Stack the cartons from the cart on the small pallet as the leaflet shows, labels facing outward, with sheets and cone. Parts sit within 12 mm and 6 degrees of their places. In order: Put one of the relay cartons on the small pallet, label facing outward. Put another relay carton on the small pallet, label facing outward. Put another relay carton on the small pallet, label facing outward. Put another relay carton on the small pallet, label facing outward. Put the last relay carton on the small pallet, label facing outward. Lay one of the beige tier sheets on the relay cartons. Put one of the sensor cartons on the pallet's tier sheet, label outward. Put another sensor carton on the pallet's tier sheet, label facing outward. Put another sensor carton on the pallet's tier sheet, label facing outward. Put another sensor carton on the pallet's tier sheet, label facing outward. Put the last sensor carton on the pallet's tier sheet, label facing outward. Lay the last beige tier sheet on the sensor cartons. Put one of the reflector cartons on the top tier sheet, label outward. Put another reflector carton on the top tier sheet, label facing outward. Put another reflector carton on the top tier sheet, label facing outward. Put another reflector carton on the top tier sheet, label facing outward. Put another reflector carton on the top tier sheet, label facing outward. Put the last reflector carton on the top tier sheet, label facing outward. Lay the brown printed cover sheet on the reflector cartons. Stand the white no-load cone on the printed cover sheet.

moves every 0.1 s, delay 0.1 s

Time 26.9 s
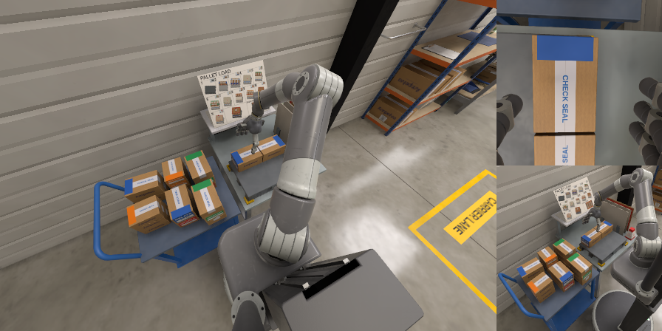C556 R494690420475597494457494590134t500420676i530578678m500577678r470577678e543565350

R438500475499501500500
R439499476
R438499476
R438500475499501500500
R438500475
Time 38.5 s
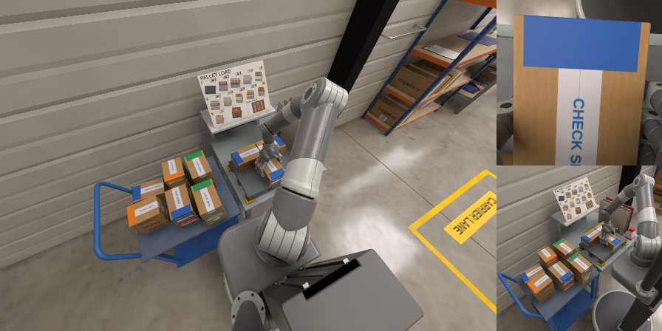C556 R533720392511597477411499454113t500429676i530566679m500566679r470566679e552575353

Rt500497500i500504499m500503499r500504499
R500500500t500495500i500506500m500506500r500506500
R500500500
Rt500498500i500503500r500503500
Rt500501500
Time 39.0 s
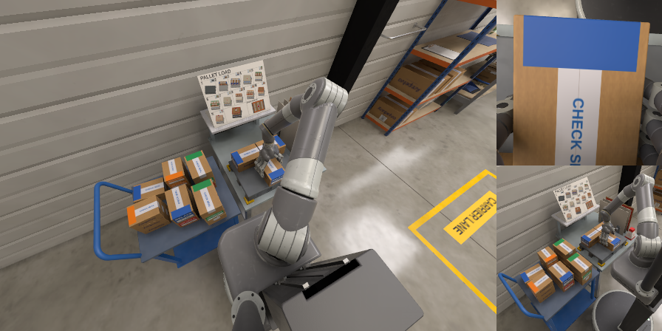C556 R533720392512597477411500454125t500424676i530572678m500572678r470572678e552575353

hold
R500497500t500496500i500505500m500505500r500505500
R500492500
R499483500
R498472499
R491462499500503500500e498476485
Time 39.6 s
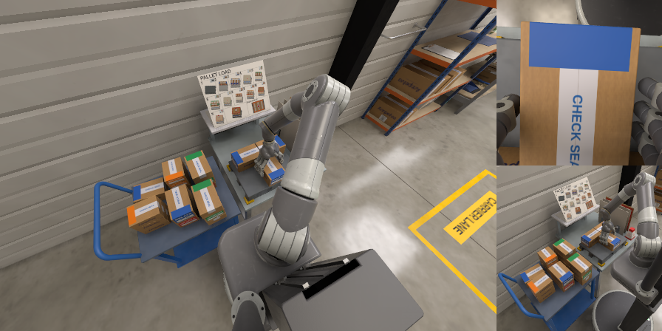C556 R533714392512597477411500454133t500421676i530577678m500577679r470577678e552572352

R480454497499506500500e494473483
R467454495499509500500e487474484
R452461492499513500500e481478489
R441472491499516500500e477486496
R435484491499517500500e474494502
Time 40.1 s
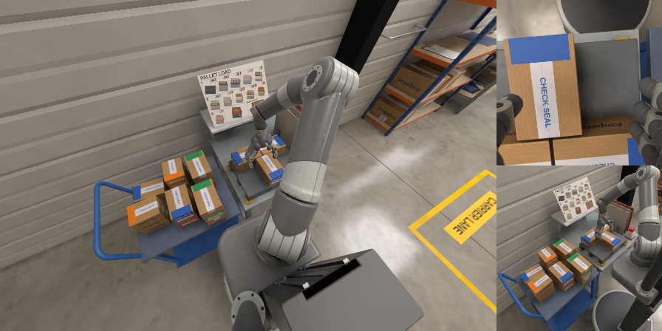C556 R515692389508597476405500470134t500420676i530577678m500577679r470577678e546558344

R434493490499518500500e474500506
R433497490500518500500
R433499490500518501500
R433500489500518501500
R434501489500518501500
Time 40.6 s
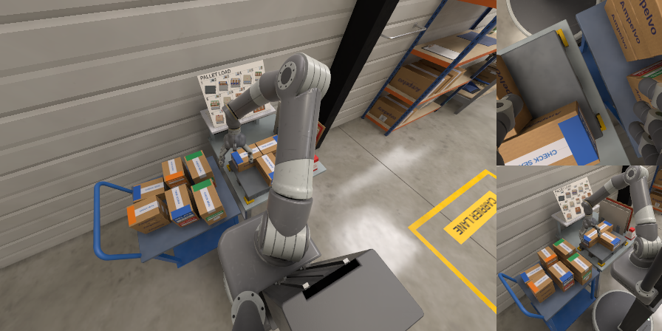C556 R478689384500597474400501504134t500420676i530577678m500577679r470577678e531557346

R434500490500518501500
R433500490500518501500
R433500489500518501500e469508505
R434500489500518501500
R434500490501518501500
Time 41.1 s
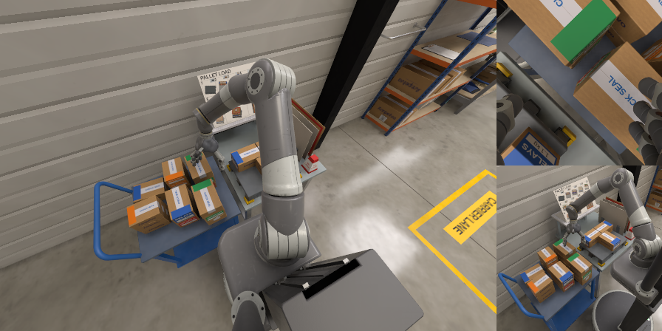C556 R441689378491597475407501538134t500420676i530577678m500577679r470577678e512561349

R434500490501518501500
R433500490501518501500
R433500490501519501500
R433500490501518501500
R433501490501518501500
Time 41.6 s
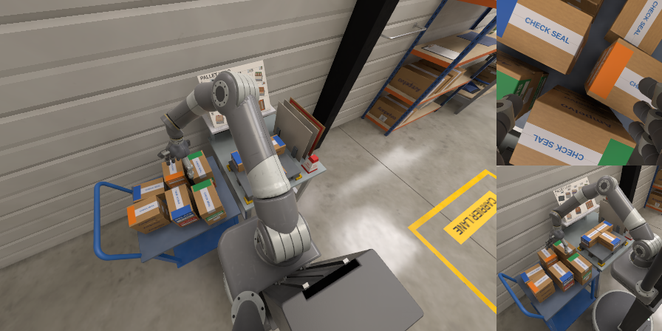C556 R404689372484597480426501568134t500420676i530577678m500577679r470577678e490566347

R433502490501518502500
R434507490501518502500e458523488
R435516491501518501500e456531487
R441528492501516501500e455538486
R451540493502513501500e461542487
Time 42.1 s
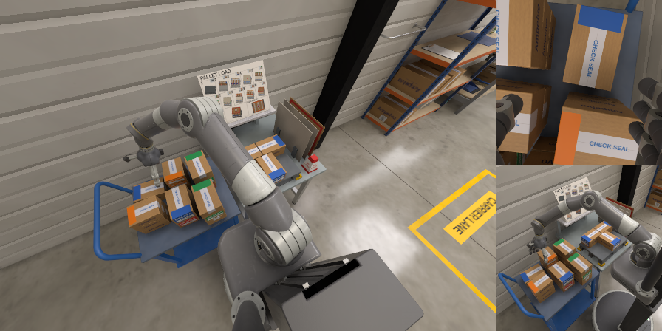C556 R368694367478597486453502588134t500420676i530577678m500577679r470577678e465579341

R465544495502510501500
R479540499502506501500
R490532501501503502500
R498522502
R501512503501500501500
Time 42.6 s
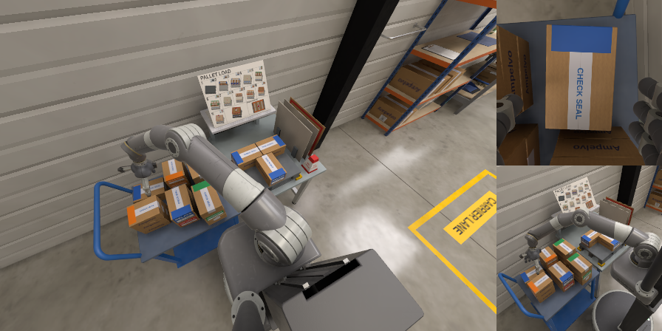C556 R354714364476597490465501594134t500420676i530577678m500577679r470577678e450599336

R501504502
hold
hold
hold
hold
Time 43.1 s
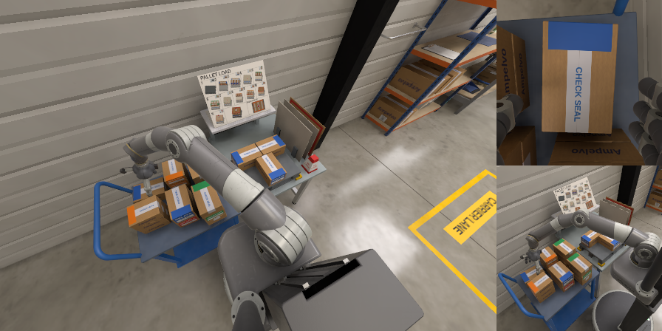C556 R354716365476597491465500594134t500420676i530577678m500577679r470577678e450601336

hold
R500500501
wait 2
R500500500
hold
R500501500
R500505500500499500500
R501511500
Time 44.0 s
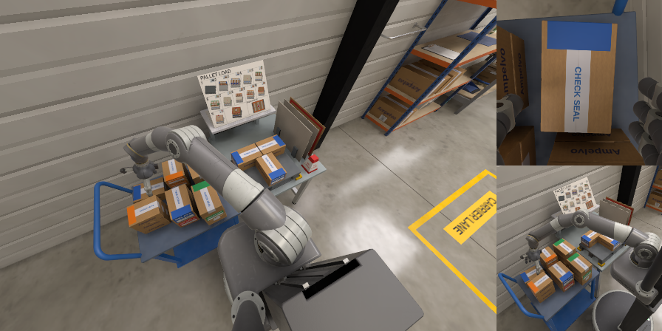C556 R354716365476597491465500594134t500420676i530577678m500577679r470577678e450602336

R501522500
R500531500
R500535499
R500531500
R501522500
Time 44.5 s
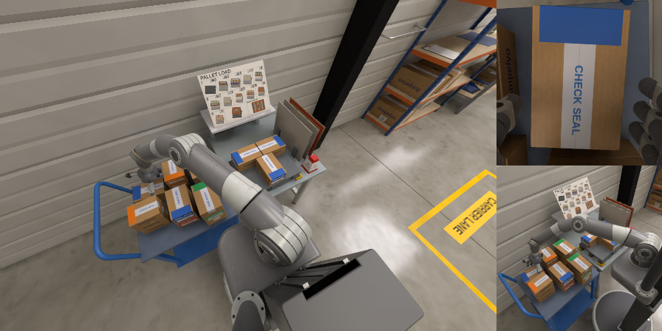C556 R354727365476597490464501593134t500420676i530577678m500577679r470577678e448612336

R500514500t500505500i500496500m500497500r500497500
Rt500513500i500489500m500489500r500489500
R500502500i500489500
R500499500t500509500i500489500m500490500r500489500
Rt500494500i500489500m500489500r500489500
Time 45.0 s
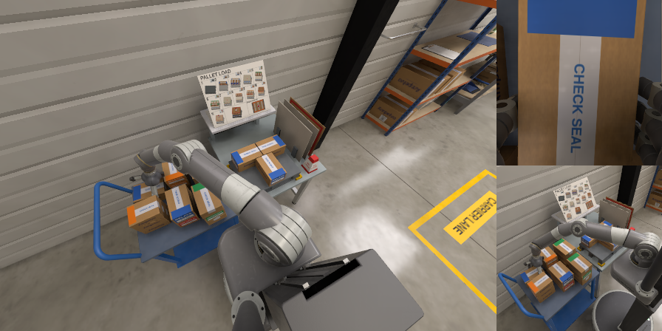C556 R354736365476597490464500593117t500429676i530568678m500568679r470568678e447618336

R500499501t500494500i500501500m500501500r500501500
Rt500506501i500498500m500499500r500499500
Rt500520502i500496500m500497500r500497500
Rt500525502i500488501m500489501r500489501
Rt500520502i500487501m500488501r500488501
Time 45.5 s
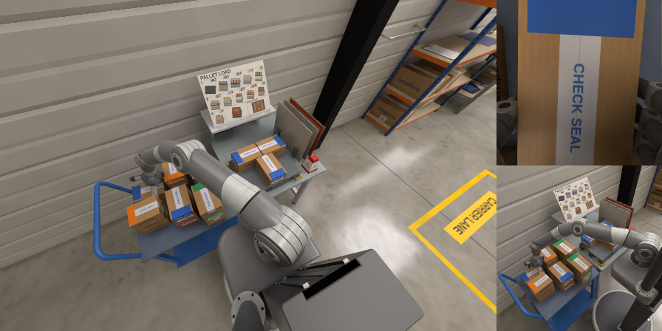C556 R354736365476597491465500593113t500429676i530565678m500565678r470565678e447617336

Rt500523500i500482500m500483500r500483500
R500497501m500484500
R500495501
R500491500r500485500
R500487500
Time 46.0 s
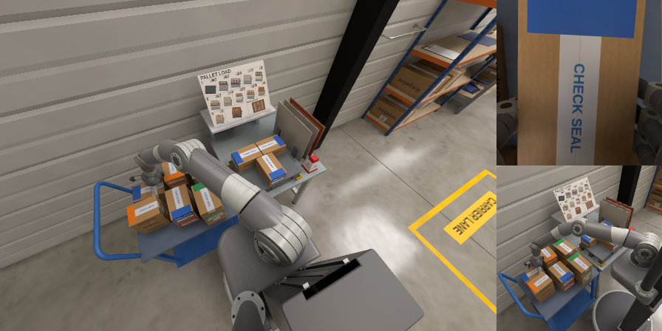C556 R354736365476597491464500593111t500430676i530563678m500564679r470564678e447617336

R500485500
R500485500
R500484500
R501488501
R501493500
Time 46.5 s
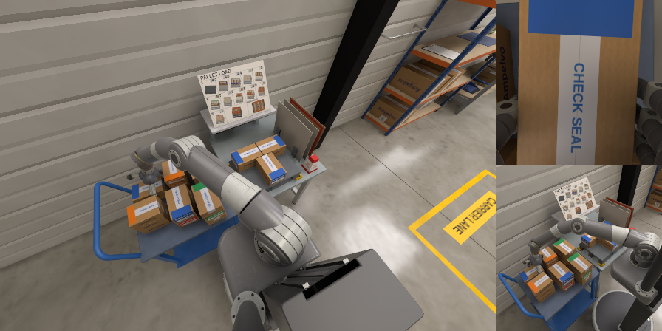C556 R354730365477597491465500593111t500430676i530563678m500564679r470564678e448612336

R501496500
R500495500499499502500
hold
hold
hold
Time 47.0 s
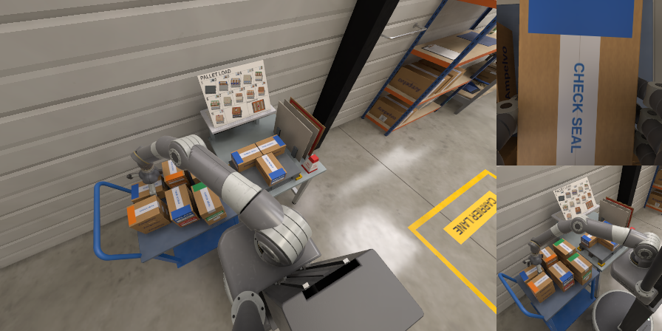C556 R354730365476597490464500593111t500430676i530563678m500564679r470564678e448612336

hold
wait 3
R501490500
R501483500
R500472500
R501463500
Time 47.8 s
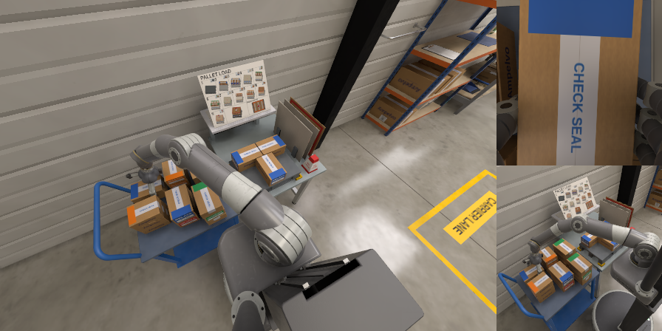C556 R354727365476597491464500593111t500430676i530563678m500564679r470564678e449609336

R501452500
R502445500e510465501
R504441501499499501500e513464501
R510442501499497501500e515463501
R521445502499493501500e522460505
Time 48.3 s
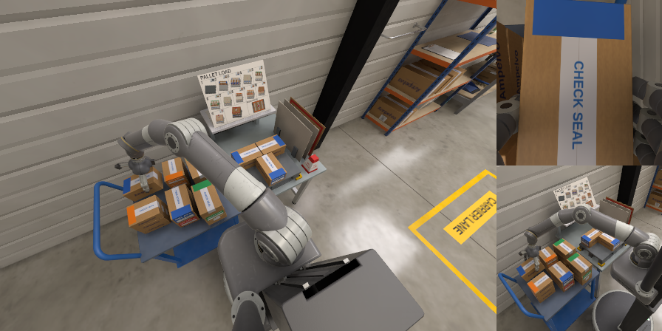C556 R355703365476597491463500593111t500429676i530563678m500563679r470563678e453592336

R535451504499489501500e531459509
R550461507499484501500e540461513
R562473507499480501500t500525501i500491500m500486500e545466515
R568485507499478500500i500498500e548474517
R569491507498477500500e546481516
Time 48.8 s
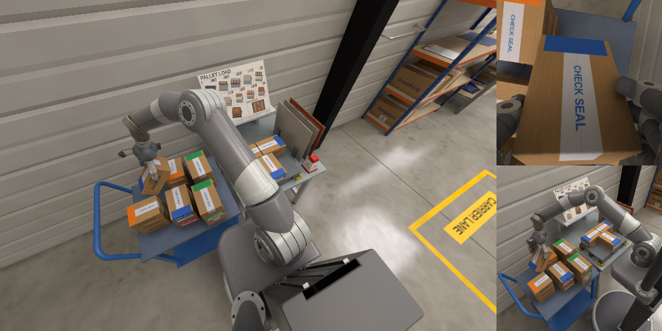C556 R376681367477596486442498581111t500430676i530549678m500564679r470563678e472570339

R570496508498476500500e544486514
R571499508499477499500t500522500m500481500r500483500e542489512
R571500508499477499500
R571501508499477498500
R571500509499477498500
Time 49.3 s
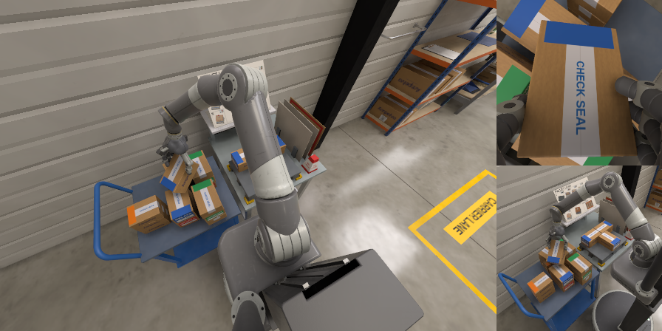C556 R413679371483596477413497549111t500432677i530549678m500566678r470564678e497561346

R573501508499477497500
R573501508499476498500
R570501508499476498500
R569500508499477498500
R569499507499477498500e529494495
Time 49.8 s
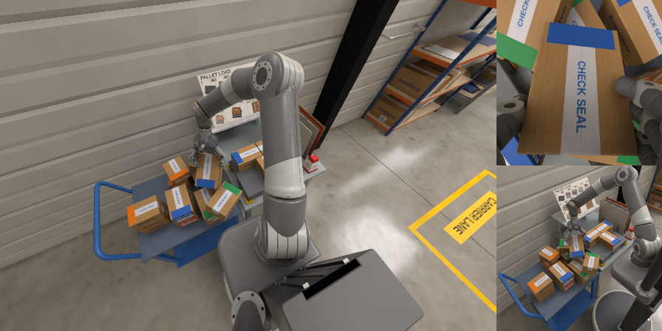C556 R450680375495596472400497508111t500432676i530549678m500566678r470565678e517555345

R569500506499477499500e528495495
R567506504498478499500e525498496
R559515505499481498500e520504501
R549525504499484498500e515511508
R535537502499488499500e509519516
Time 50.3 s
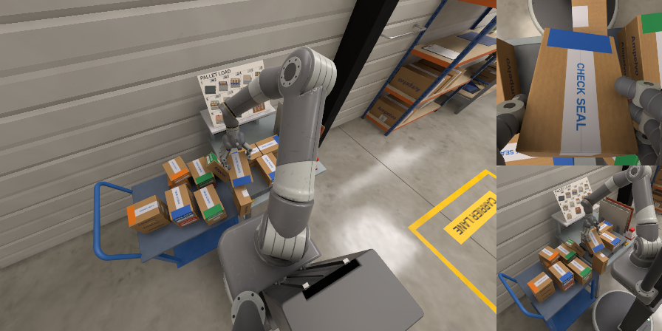C556 R486683379507596473406497467111t500432676i530549678m500566678r470564678e532553342

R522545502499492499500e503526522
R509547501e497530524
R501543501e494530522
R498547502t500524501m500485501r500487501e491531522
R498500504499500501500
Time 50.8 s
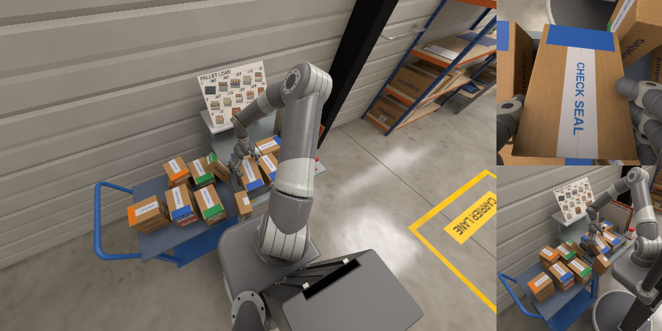C556 R496701382510595471411495454111t500430675i530549674m500564678r470562678e535565353

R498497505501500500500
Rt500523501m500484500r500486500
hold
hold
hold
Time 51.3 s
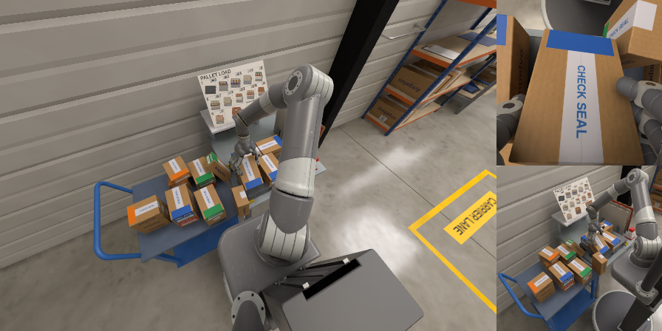C556 R496701382507594467412490453111t500431676i530550677m500566678r470563678e538566352

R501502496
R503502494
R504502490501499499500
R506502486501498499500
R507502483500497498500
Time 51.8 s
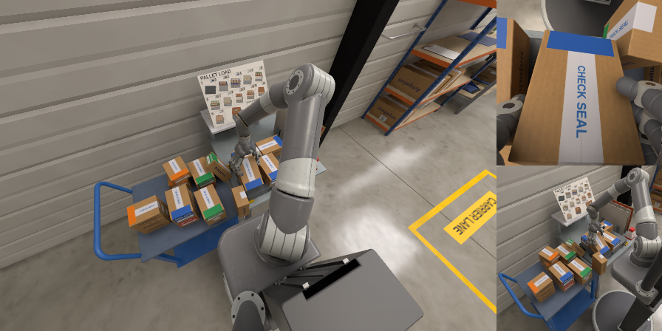C556 R497701380507594468412490453111t500431676i530550678m500566678r470563678e538565351

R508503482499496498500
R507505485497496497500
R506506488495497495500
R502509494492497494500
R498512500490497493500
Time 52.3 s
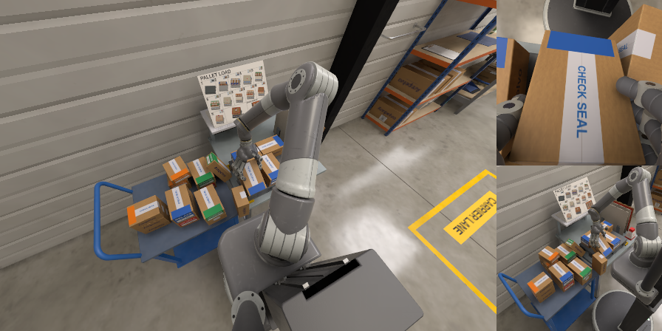C556 R500701373510593463415489449111t500432676i530551678m500566678r470563678e539564350

R495513505489498492500
R494514508490498492500
R495513507492499493500
R496511505494499494500
R497509503496499495500
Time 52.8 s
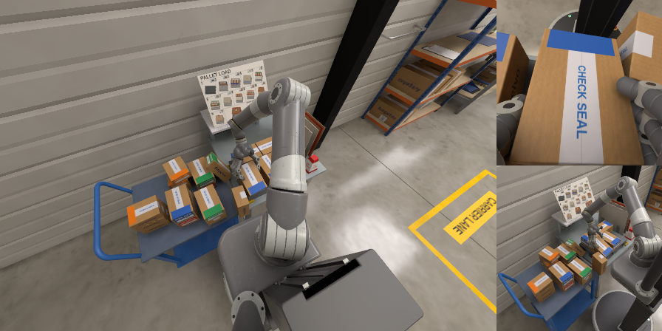C556 R498707376521581446415488449111t500432676i530551677m500566678r470563678e528579361

R498506501
R500503499501500498500
R501502498
R500502498
hold
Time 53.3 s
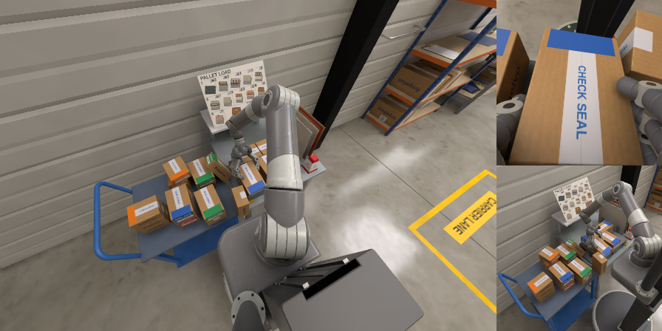C556 R497709378524577441415488449111t500432676i530551678m500566678r470563678e524585364

hold
R500503498501499498500
R499505500500499497500
R498508501498499497500
R498509501496499496500
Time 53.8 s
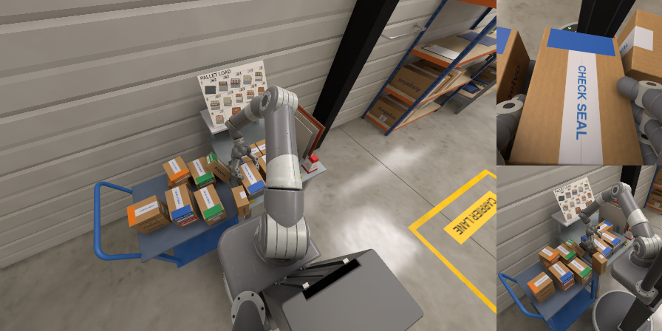C556 R497709378525576441415488449111t500432676i530551677m500566678r470563678e522587364

R496509504495499496500
R495510505495499495500
R496509505495499495500
R497509504496500496500
R498507503498500497500
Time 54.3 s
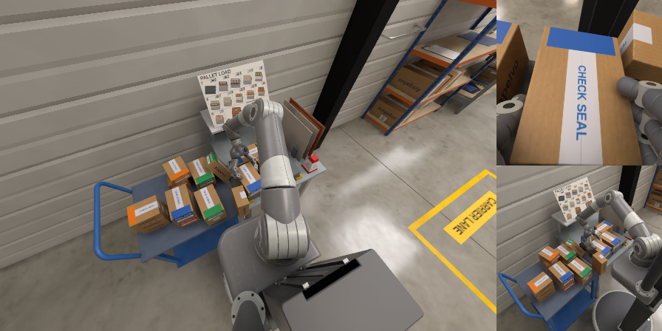C556 R495714380531565431415487450111t500432676i530551677m500566678r470563678e513601368

R498506502499500497500
R499504501500500498500
R499504501501500498500
hold
R499503500502500499500
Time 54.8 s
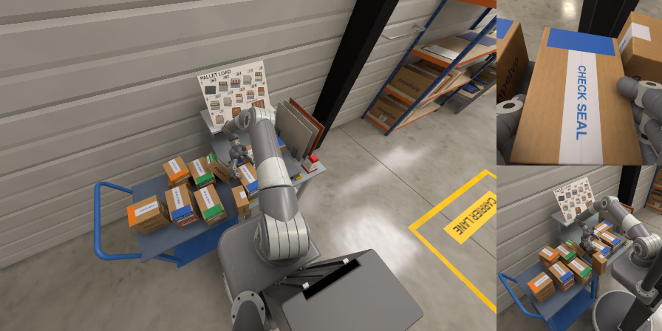C556 R494716381533559427414487450111t500432676i530551678m500566678r470563678e508608369

hold
hold
R499505500503500498500t500512501i500499500m500492500r500493500
Rt500501500i500500501m500500501r500500501
Rt500499500i500502500m500501500r500501500
Rt500497500i500503500m500503500r500503500
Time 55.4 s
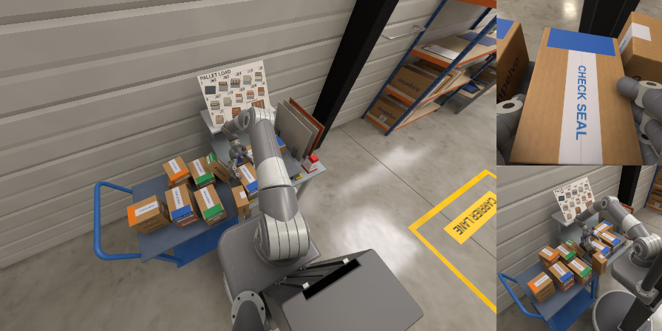C556 R494716381534560427414487450114t500430676i530551677m500567678r470565678e508608369

R500505500t500496500i500505500m500503500r500503500
Rt500493500i500514501m500507500r500508500
Rt500490499i500529500m500511500r500511500
Ri500531500m500506500r500507500
Rt500493499i500527497m500501500
Rt500496500i500504500
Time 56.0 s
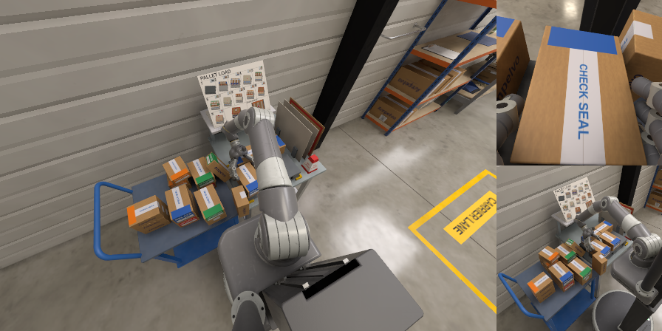C556 R495717381534560428414489450134t500421675i530575678m500578678r470575678e508608369

Rt500498500i500495501
Rt500501500i500492501
R500500499501500500500t500503500i500495501
R500499499502500500500
R500498498506501501500t500503500
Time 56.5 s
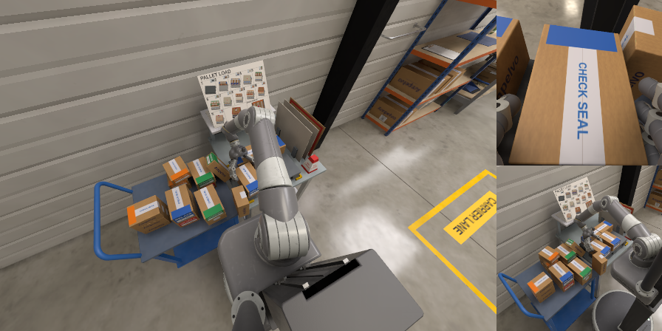C556 R495717381534562429414490450134t500419675i530576678m500576678r470575678e509607369

R501496497511501501500t500503501
R502493496515501501500e521463494
R501492495519502502500
R501492494521502503500
R501493493522501502500
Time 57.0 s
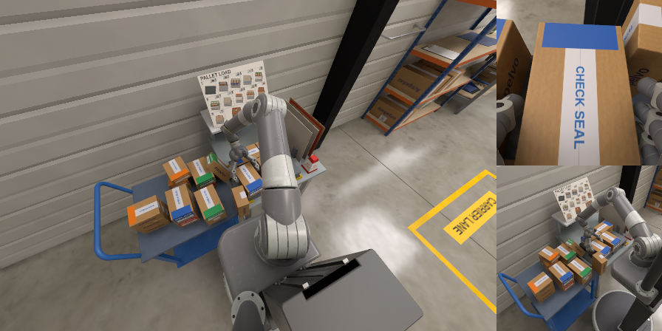C556 R495716379532576444413501451131t500422676i530576678m500576678r470575678e517591366

R501494493522500502500
R501495494522499502500
R501495494522498502500
R501496493522498502500
R500497493521497502500
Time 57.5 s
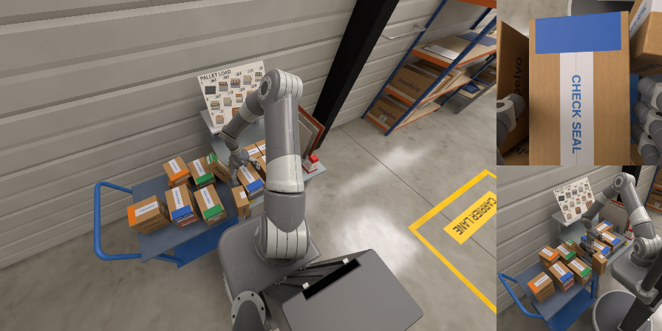C556 R496713377530593480413518454131t500422676i530576678m500576678r470575678e520568355

R501498494519497501500
R501499496515497501500
R501500498511498501500
R505500501507499500500
R509499504503499500500
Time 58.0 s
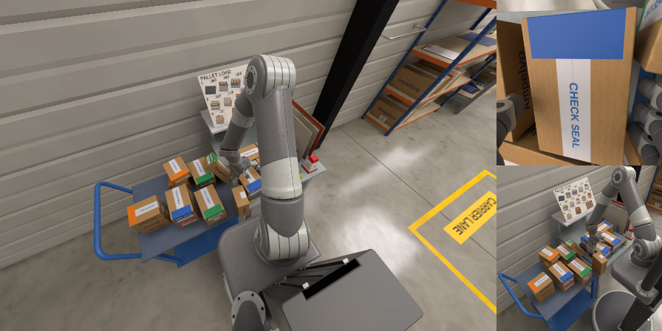C556 R496712375528595512414530458131t500422676i530576678m500576678r470575678e510556345

R511500506
R515500509e512501503
R516500510
R515500509i500499500m500498501r500496501
R512500507i500498500m500497501r500496501
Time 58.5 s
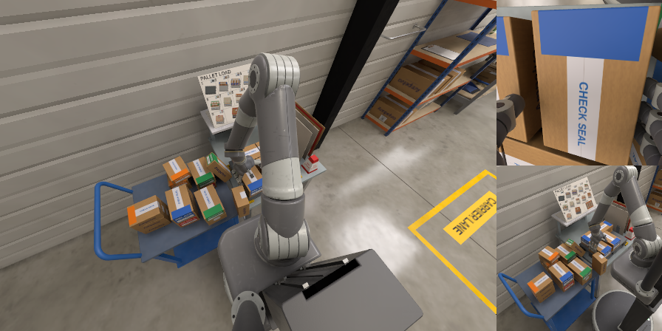C556 R502712378527595515415531458132t500422676i530577678m500577678r470578678e513555345

R509500506r500496500
R506500504i500497500r500496500
Rm500497500
hold
R499500499i500497501
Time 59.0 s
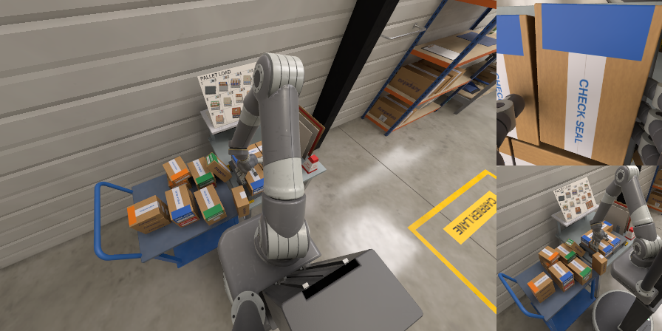C556 R506712381527595515415531458131t500422676i530577678m500576678r470575678e515555345

Ri500497501
Ri500497501m500498501
hold
R500500500
Rr500501500
R500498500t500501500m500499500r500501500
R499493500500501500500
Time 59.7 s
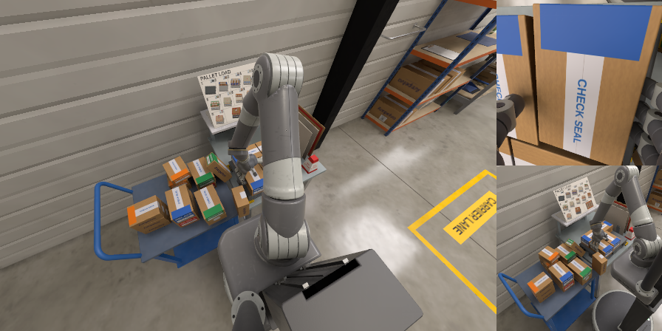C556 R505712380528595515415531458129t500422676i530575678m500575678r470574678e515555345

R496485498500504500500i500498500
R491478496500508501500
R482479493499515501500i500501500
R473486489499524502500i500501500m500501500
R466493486499530503500
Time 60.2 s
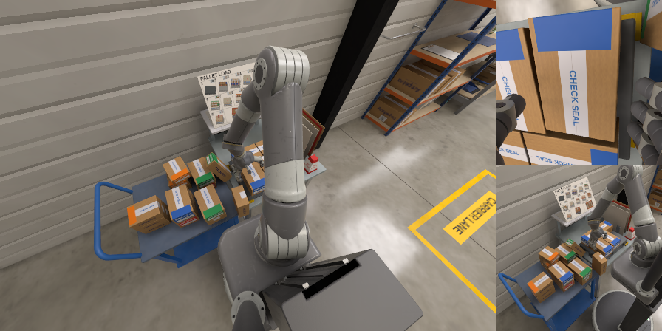C556 R499703378528595509408530474128t500423676i530574678m500574678r470575678e515550341

R461497484499535503500
R459500482499537503500
R458501482500537504500e491509507
R458500482501537504500
R459500481501537504500
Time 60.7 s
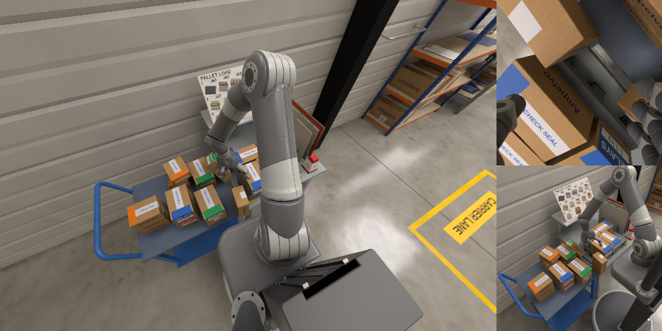C556 R478702368523597492411524538128t500423676i530574678m500575678r470575678e510553342

R459500482501537503500
R459500482502537503500
R459500482503537503500
R460500481503537503500
R459500481503537503500
